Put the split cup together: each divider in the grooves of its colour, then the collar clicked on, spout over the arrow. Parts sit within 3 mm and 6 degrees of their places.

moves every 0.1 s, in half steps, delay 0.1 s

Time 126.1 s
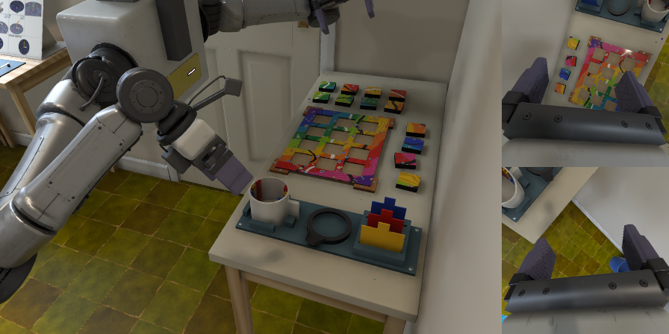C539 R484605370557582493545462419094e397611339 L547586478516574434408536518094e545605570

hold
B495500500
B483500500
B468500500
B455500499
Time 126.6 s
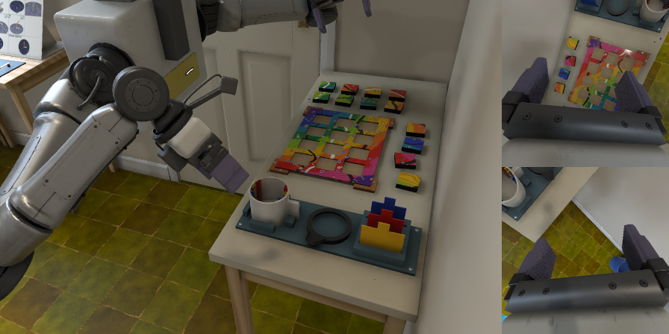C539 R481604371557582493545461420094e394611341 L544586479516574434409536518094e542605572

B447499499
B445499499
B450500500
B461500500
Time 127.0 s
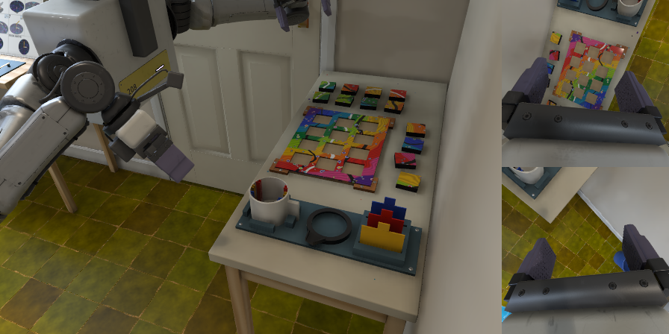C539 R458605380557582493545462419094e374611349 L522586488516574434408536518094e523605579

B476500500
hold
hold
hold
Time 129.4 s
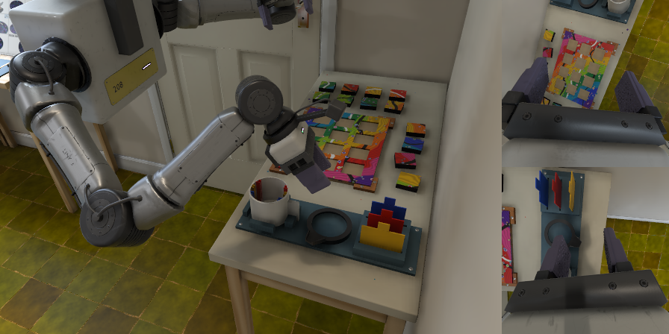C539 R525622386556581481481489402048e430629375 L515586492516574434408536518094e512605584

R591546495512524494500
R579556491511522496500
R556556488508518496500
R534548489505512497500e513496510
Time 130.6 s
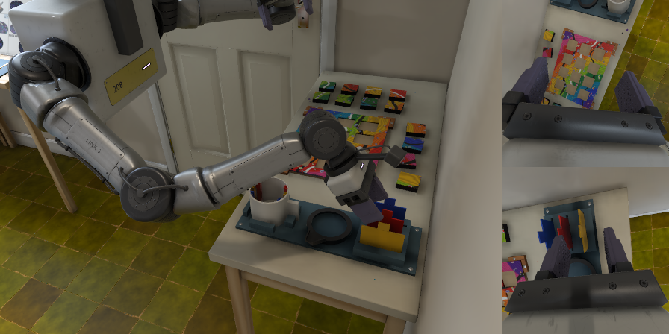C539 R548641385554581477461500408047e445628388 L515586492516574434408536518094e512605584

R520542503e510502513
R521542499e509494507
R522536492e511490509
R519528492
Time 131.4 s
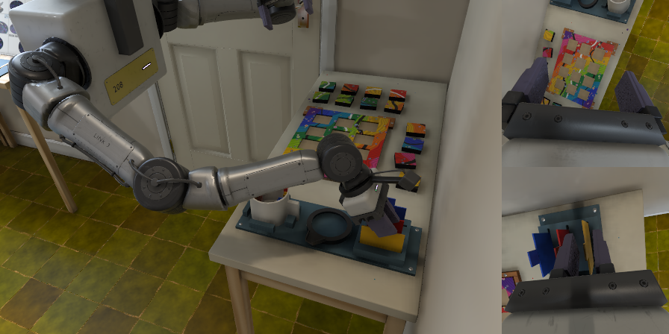C539 R555653384554581477461500408022e449627393 L515586492516574434408536518094e512605584

hold
hold
hold
hold
hold
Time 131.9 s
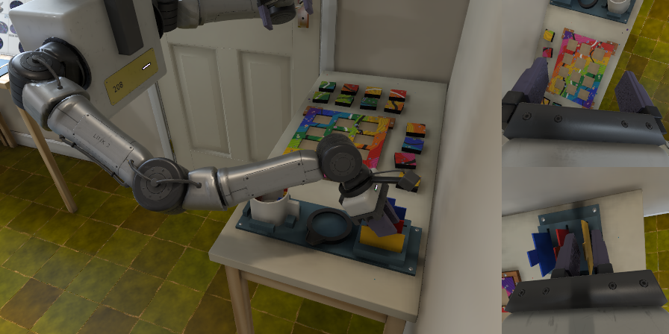C539 R555653384554581477461500408019e449627393 L515586492516574434408536518094e512605584

hold
hold
hold
hold
R500476500
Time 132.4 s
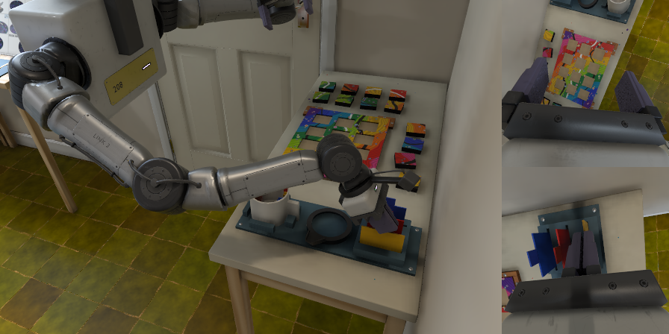C539 R555653384554581477461500408001e449627393 L515586492516574434408536518094e512605584

R500452500
R501426498
R496414502
R475414516
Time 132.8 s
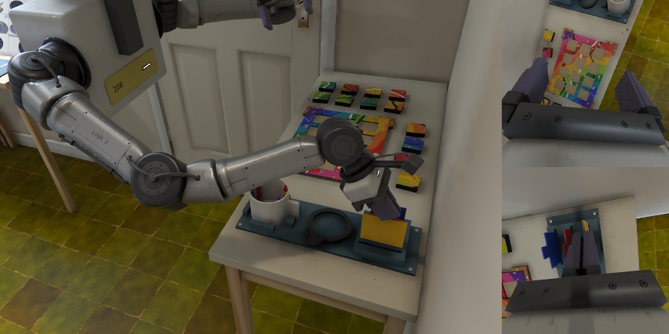C539 R555642384554581477461500408001e450623392 L515586492516574434408536518094e512605584

R451424530
R428450543
R414478552
R407498557e453544473
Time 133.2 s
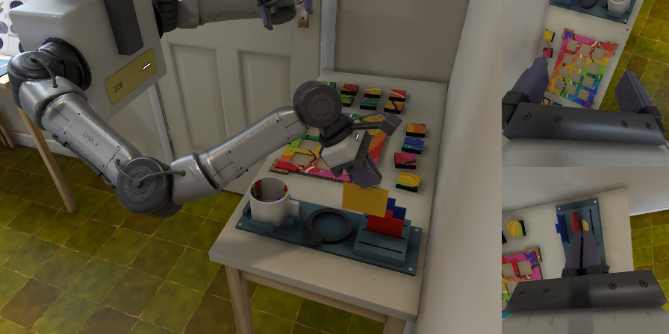C539 R543628391554581477461500408001e446621385 L515586492516574434408536518094e512605584

R406502558e456538475
R407502559e455516467
R406502558e457492458
R407502557e461486462
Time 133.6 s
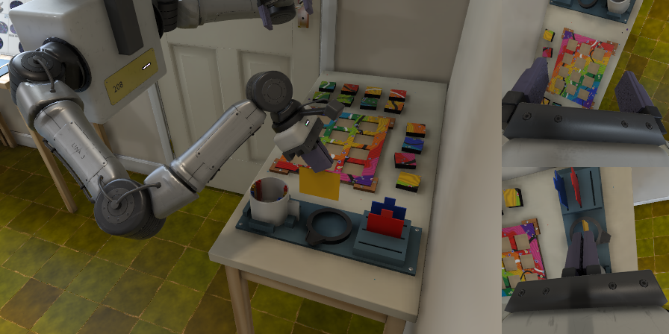C539 R526627402554581477461500408001e436627379 L515586492516574434408536518094e512605584

R410504556e466476463
R422504551e473464466
R439506539e481472475
R457514525
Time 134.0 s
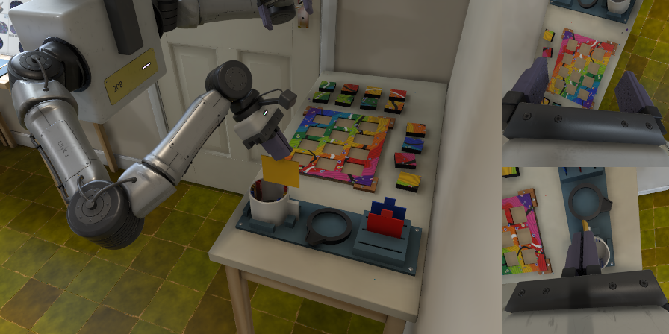C539 R505628414554581477461500408001e428622371 L515586492516574434408536518094e512605584

R474520517
R487516510
hold
hold
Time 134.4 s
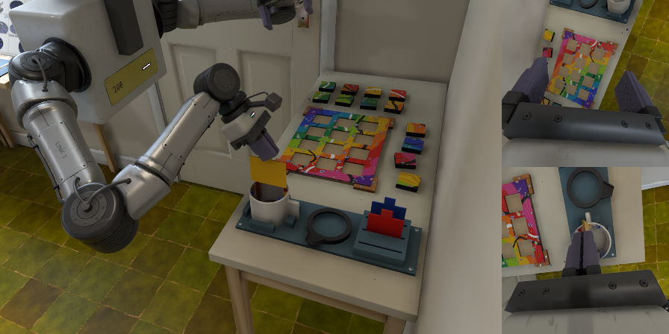C539 R500631418554581477461500408001e426622369 L515586492516574434408536518094e512605584

hold
hold
R500504500
R500510500
R498512499
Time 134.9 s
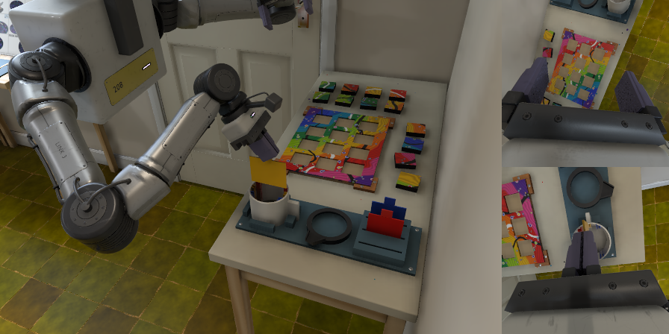C539 R500631417554581477461500408001e426622369 L515586492516574434408536518094e512605584

R498510499
R500510500
R500510500
R500512500
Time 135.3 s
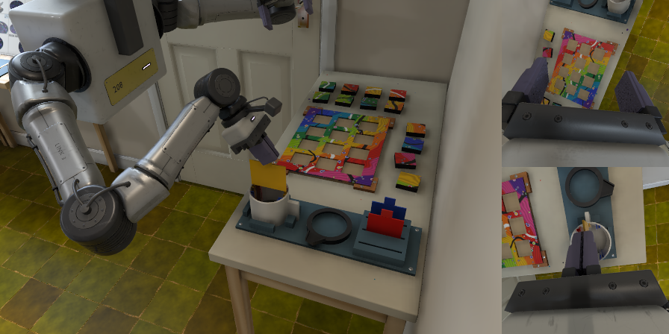C539 R500633417554581477461500408001e425624369 L515586492516574434408536518094e512605584

R500512500
R500508500
hold
hold
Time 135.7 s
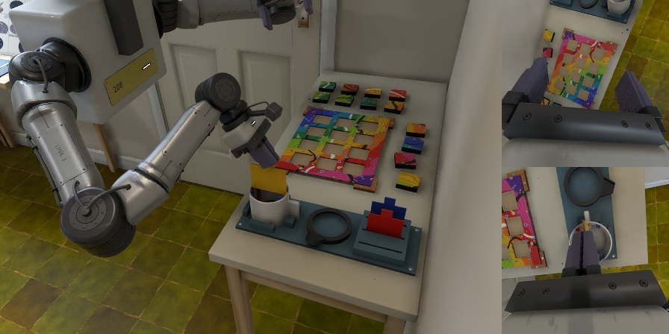C539 R500636417554581477461500408001e425625369 L515586492516574434408536518094e512605584

R500522500
R500544500
R499560502
R500562500
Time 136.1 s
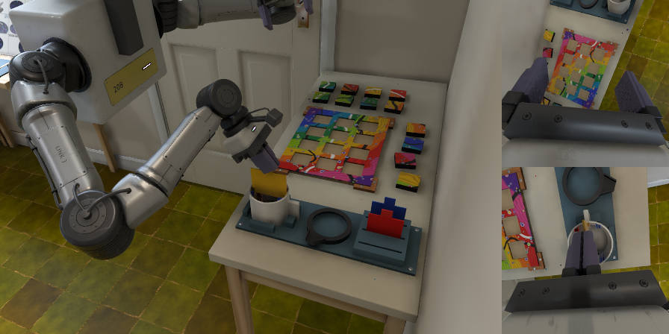C539 R500639417554581477461500408001e423627369 L515586492516574434408536518094e512605584

R500554500
R500538500500500500511
R500520500
hold
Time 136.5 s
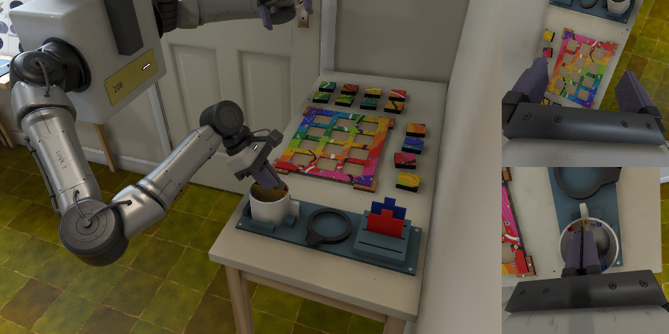C539 R500652417554581477461500408001e420632370 L515586492516574434408536518094e512605584

hold
hold
hold
hold
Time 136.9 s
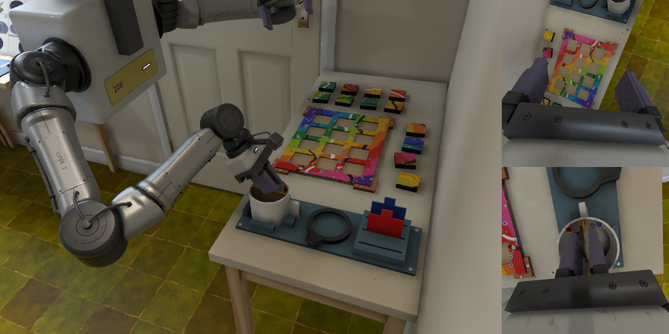C539 R500652417554581477461500408012e420633370 L515586492516574434408536518094e512605584

R500476500
R507454498500500500509
R534450486
R561462474
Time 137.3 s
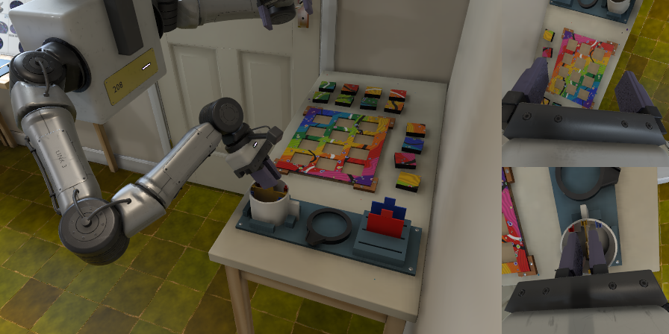C539 R500647417554581477461500408012e421631370 L515586492516574434408536518094e512605584

R580478466
R591494462
R593504459
R592506461
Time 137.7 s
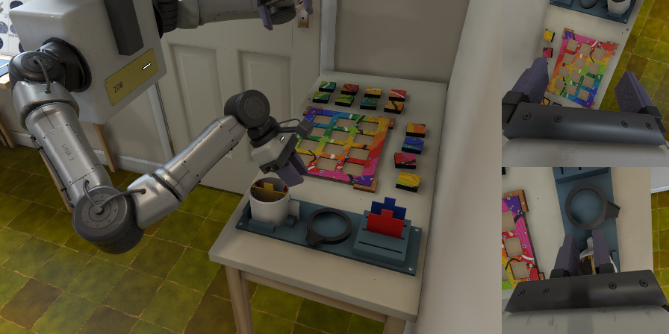C539 R516642410553581477461500408021e429626373 L515586492516574434408536518094e512605584

R594504462
R594504462
R592504461
R585506463
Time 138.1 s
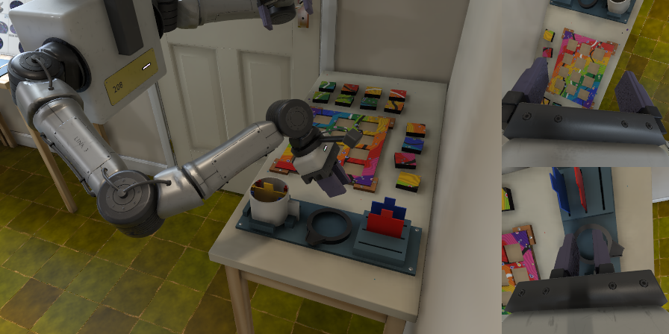C539 R537643402553582478461500408021e439623379 L515586492516574434408536518094e512605584

R569504470
R550504478
R527502488
R508502496498500499500
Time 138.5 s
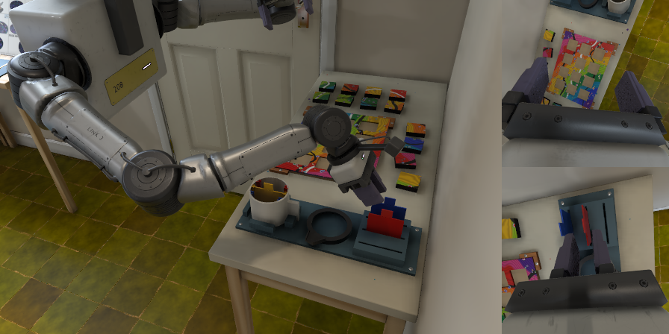C539 R552644395553582478461500408021e448619387 L515586492516574434408536518094e512605584

hold
hold
R512518494
R523536490
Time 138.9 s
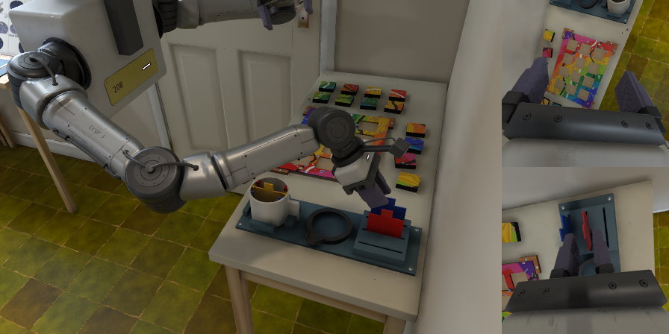C539 R553644395554581477461500408021e449619388 L515586492516574434408536518094e512605584

R529544489
R525538491
R515524494
hold
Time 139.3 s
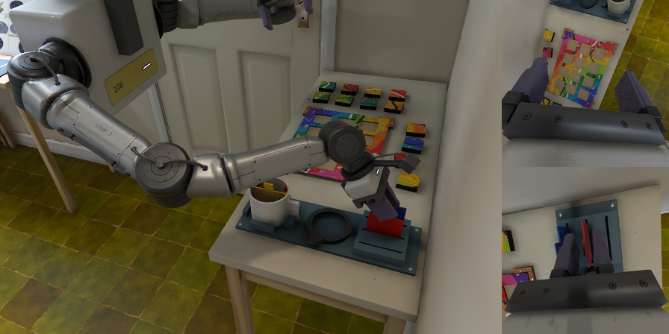C539 R558652393554581477461500408021e452620393 L515586492516574434408536518094e512605584

hold
R498500499500500500478
hold
hold
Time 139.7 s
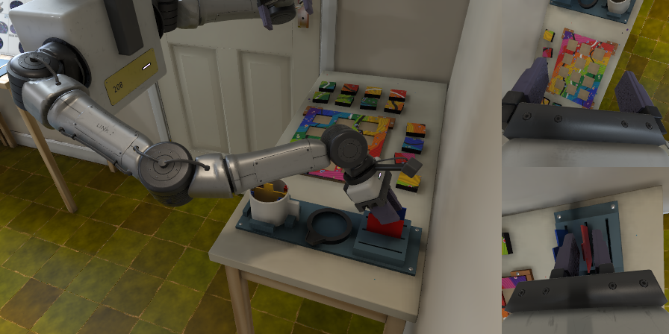C539 R559653392554581477461500408021e453620394 L515586492516574434408536518094e512605584

hold
hold
hold
hold
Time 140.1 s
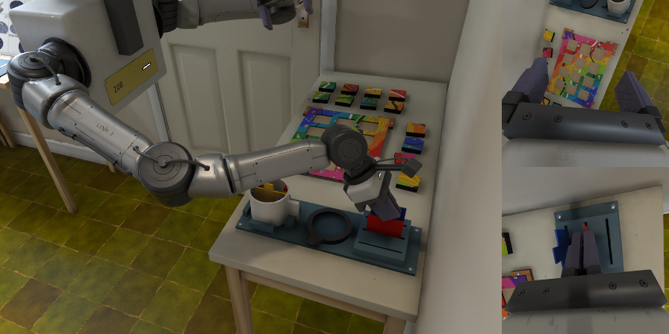C539 R559653392554581477461500408002e453620394 L515586492516574434408536518094e512605584

R500500500
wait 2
R500476500
R500450500
R500424500
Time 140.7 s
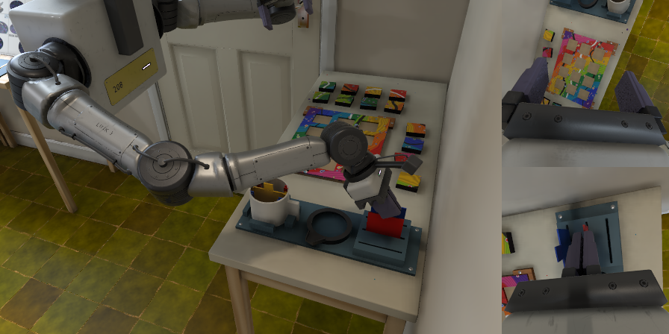C539 R559650393554581477461500408001e453620394 L515586492516574434408536518094e512605584

R495414503
R474412513
R449422526
R423450539
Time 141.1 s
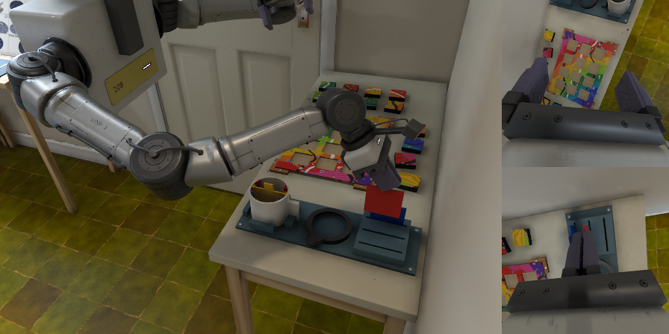C539 R555632395554581477461500408001e452612390 L515586492516574434408536518094e512605584

R409480548
R402498553
R402502553
R401504552
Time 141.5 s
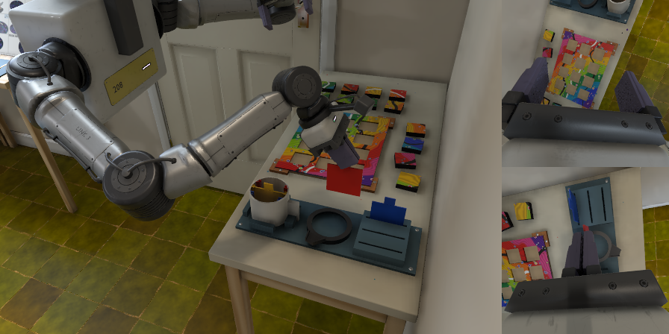C539 R535627405554581477461500408001e443614380 L515586492516574434408536518094e512605584

R401504552
R402502550
R408504549
R423504543e480500484
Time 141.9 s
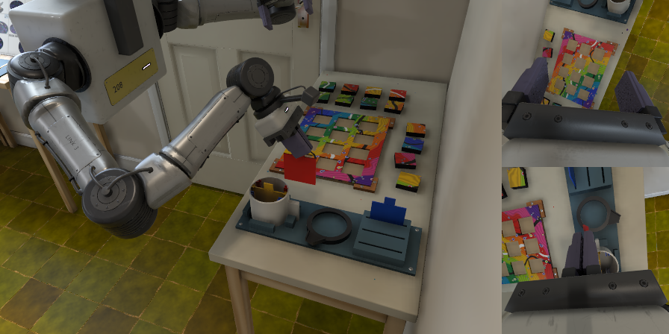C539 R514627415554581477461500408001e435619374 L515586492516574434408536518094e512605584

R440508531e484482482
R461516520e487492487
R477524513e489506494
R488520509
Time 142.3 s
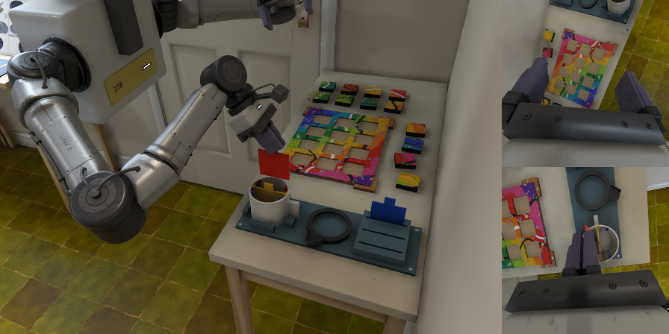C539 R503630421554581477461500408001e431618371 L515586492516574434408536518094e512605584

hold
hold
R501500498
hold
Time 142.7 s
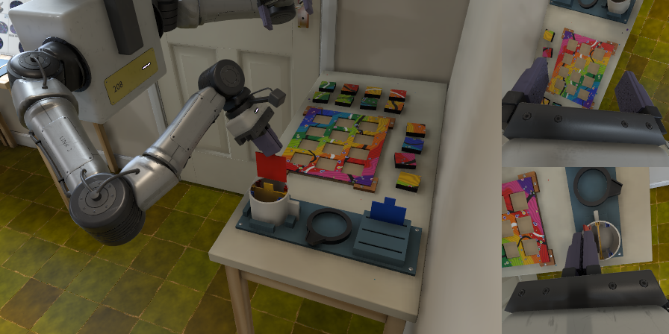C539 R502631422554581477461500408001e430619371 L515586492516574434408536518094e512605584

hold
R500504500
R500508500
R500510500
R500510500
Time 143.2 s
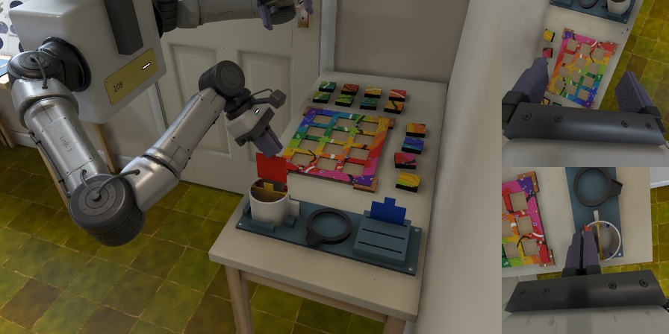C539 R502632422554581477461500408001e430619371 L515586492516574434408536518094e512605584

R500510500
R500510500
R500510500
R500510500
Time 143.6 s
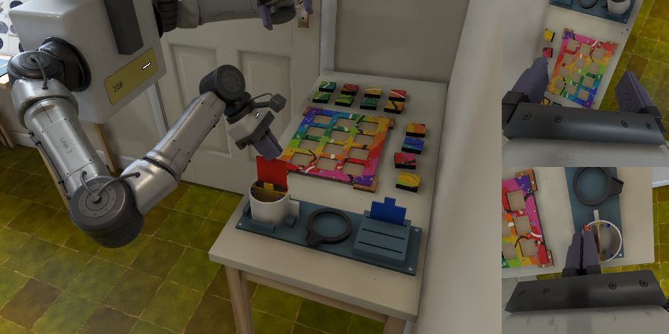C539 R502634422554581477461500408001e429620371 L515586492516574434408536518094e512605584

R500508500
hold
hold
hold
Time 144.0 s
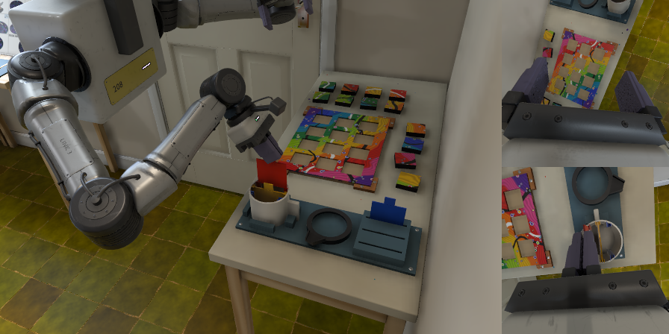C539 R502636422554581477461500408001e429621371 L515586492516574434408536518094e512605584

R500520500
R500544500
R499560502
R499564502
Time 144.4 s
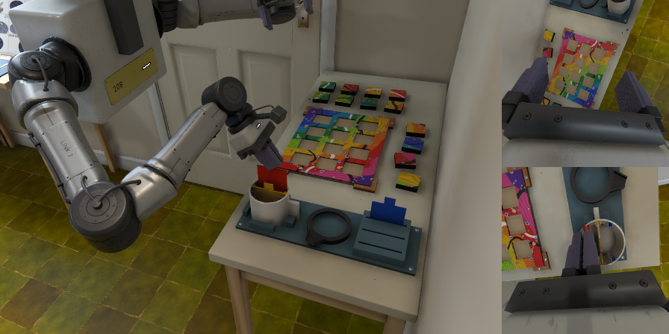C539 R502642422554581477461500408001e428623371 L515586492516574434408536518094e512605584

R500554500
R500536500500500500511
R500518500
hold
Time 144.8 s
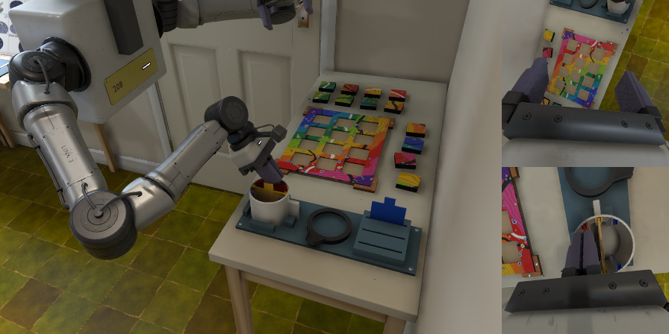C539 R502652422554581477461500408001e425629372 L515586492516574434408536518094e512605584

hold
hold
hold
hold
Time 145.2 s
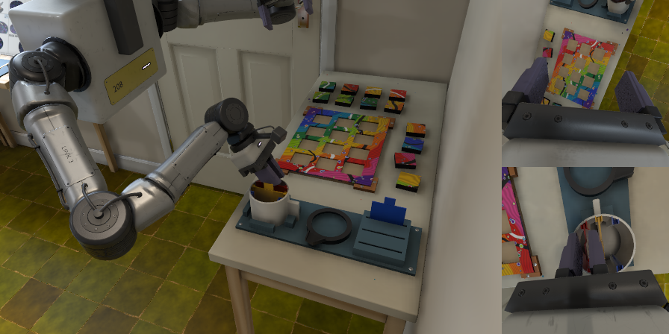C539 R502652422554581477461500408012e425629372 L515586492516574434408536518094e512605584

hold
hold
R501476498
R507454498500500500509
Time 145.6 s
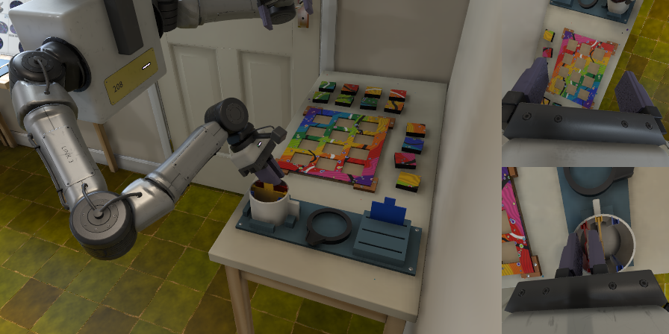C539 R502652422554581477461500408012e425629372 L515586492516574434408536518094e512605584

R534452489
R563462478
R583478472
R593494469e538480520
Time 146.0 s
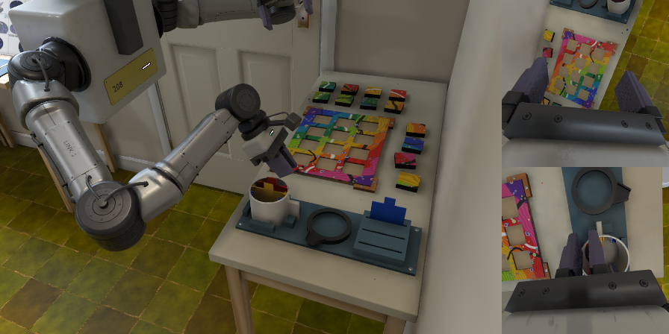C539 R511643419554581477461500408016e430624373 L515586492516574434408536518094e512605584

R596504469e540482524
R594506467
R596504469
R596504469
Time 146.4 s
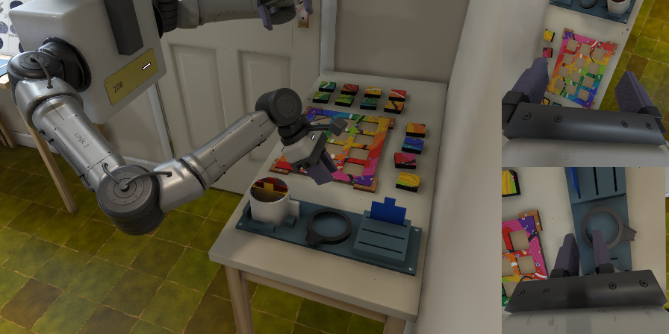C539 R532643412553581477461500408021e438621378 L515586492516574434408536518094e512605584

R593504469
R588504470
R573502476500500497500
R552504482
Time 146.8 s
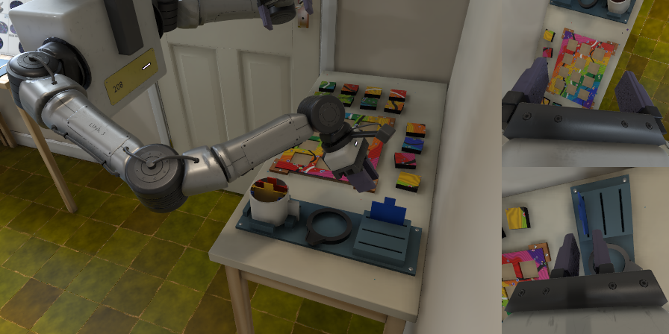C539 R551644405553581477461500408021e449617388 L515586492516574434408536518094e512605584

R526502490
hold
R500502500
hold
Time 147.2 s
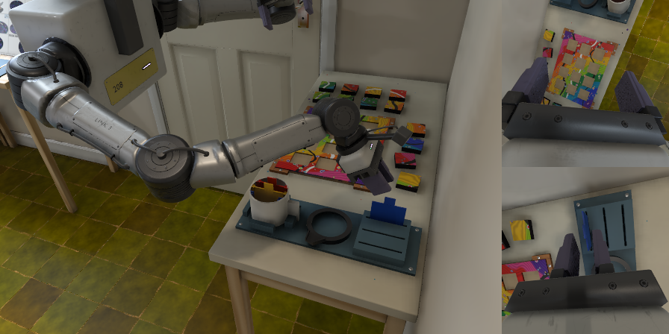C539 R556644404554581477461500408021e453615392 L515586492516574434408536518094e512605584

R503504500
R512518497
R522534492
R526542490
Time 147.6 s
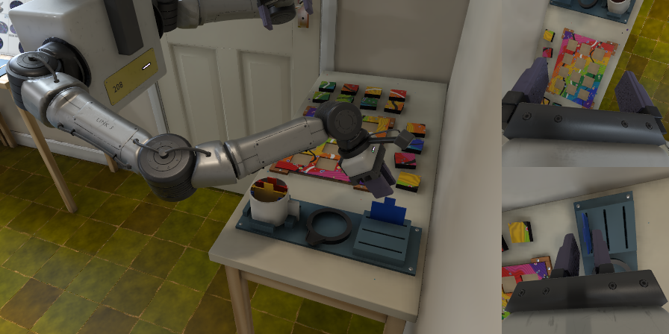C539 R558647403554581477461500408021e454616393 L515586492516574434408536518094e512605584

R526538490
R516522492
hold
R500500500
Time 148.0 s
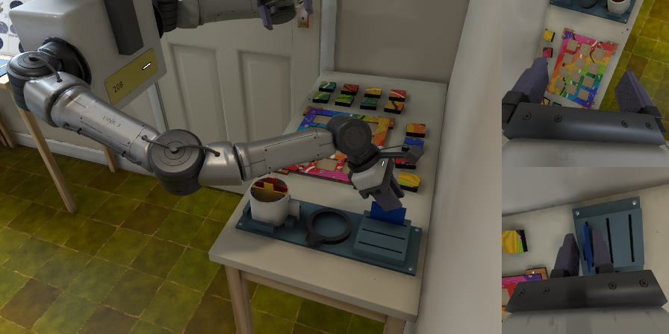C539 R562653401554581477461500408021e457617399 L515586492516574434408536518094e512605584

R500500500500500500478
hold
hold
hold
hold
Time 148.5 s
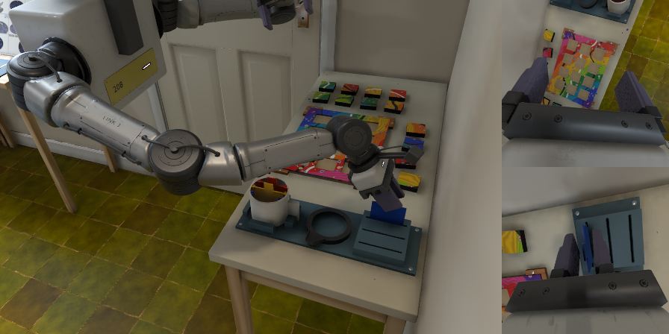C539 R562653401554581477461500408021e457617399 L515586492516574434408536518094e512605584

hold
hold
hold
hold
